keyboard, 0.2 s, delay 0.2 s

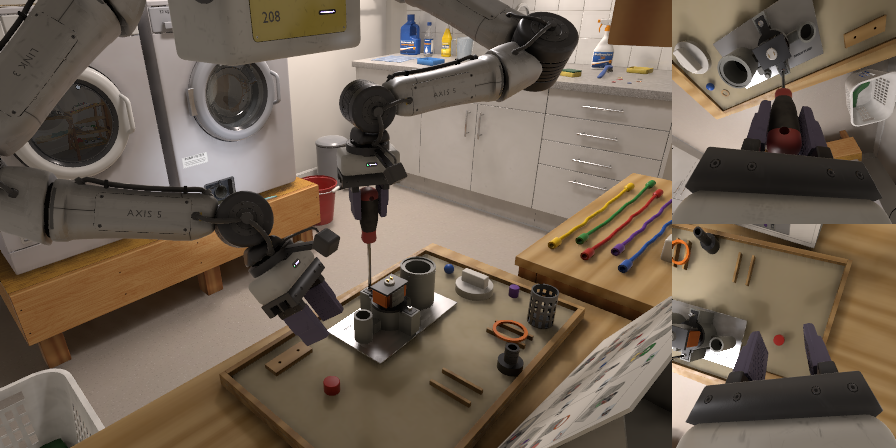R -37 407 543, 56 80 -21, -35 0 -94, 46. L 42 337 760, 0 100 0, -99 0 -17, 33. Base. Camera 570, -2 43 90, 100 4 0

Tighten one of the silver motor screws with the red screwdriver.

L> a1 r2 w1 e16 x33
